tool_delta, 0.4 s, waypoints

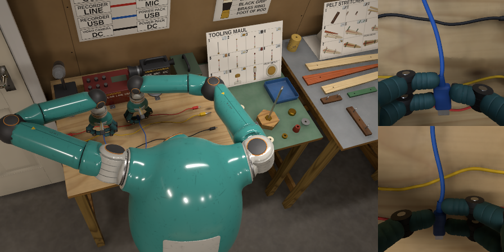R -120 1266 902, 0 100 -1, -92 0 -40, 7, tips 0 -14 129, 12 9 130, -12 10 131. L -255 1236 801, -1 100 0, -98 -1 -20, 10, tips 0 16 129, 12 -10 130, -12 -12 130. Base. Camera 1300, 7 82 57, 100 -8 0

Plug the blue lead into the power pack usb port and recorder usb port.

R500500500500500500493t500504498i500497499m500496498 L501500499500500500490t500496498i500504498m500505498 B570514516
